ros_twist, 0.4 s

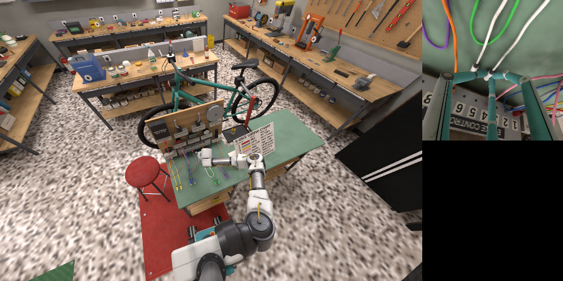R 675 -106 14, 45 16 -88, -15 98 10, 5, tips 0 -18 198, 3 2 199, -4 1 199. Base. Camera 12 -29 1167, 57 -17 -80, -30 -95 -1

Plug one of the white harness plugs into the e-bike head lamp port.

twist: {linear: {x: 0.020, y: -0.060, z: 0.050}, angular: {x: -0.04, y: -0.01, z: 0.04}}
gripper: {position: 0.015}
thumb: {thumb_x: 0.000, thumb_y: 0.000, thumb_z: 0.000}
index: {index_x: 0.000, index_y: 0.000, index_z: 0.000}
middle: {middle_x: 0.000, middle_y: 0.000, middle_z: 0.000}
cmd_vel: {linear: {x: 0.000, y: 0.000}, angular: {z: 0.000}}
